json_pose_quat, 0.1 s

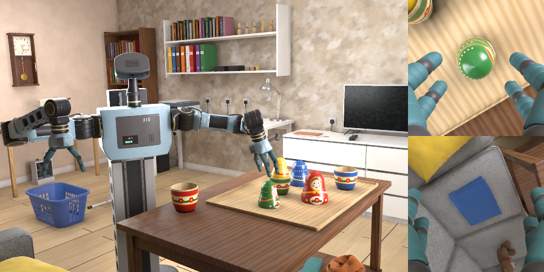R 391 -338 995, 0 0 -100, 0 100 0, 112, tips 19 -66 131, 19 66 131, -19 66 131, -19 -66 131. L 489 443 918, 3 29 -96, 99 -11 0, 70, tips 18 43 131, 19 -43 131, -19 -43 131, -19 43 131. Base. Camera 1888 -380 1339, -92 36 -17, 37 93 -3
{"right": {"position": [0.391, -0.338, 0.995], "rotation": [0.001, 0.000, -1.000, 0.000], "gripper": 0.112, "thumb": [0.019, -0.066, 0.131], "index": [0.019, 0.066, 0.131], "middle": [-0.019, 0.066, 0.131], "ring": [-0.019, -0.066, 0.131]}, "left": {"position": [0.489, 0.443, 0.918], "rotation": [0.098, -0.736, -0.660, -0.110], "gripper": 0.070, "thumb": [0.018, 0.043, 0.131], "index": [0.019, -0.043, 0.131], "middle": [-0.019, -0.043, 0.131], "ring": [-0.019, 0.043, 0.131]}, "base": [0.000, 0.000, 0.000]}

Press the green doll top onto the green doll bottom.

{"left": {"position": [0.488, 0.442, 0.894], "index": [0.019, -0.044, 0.131]}}
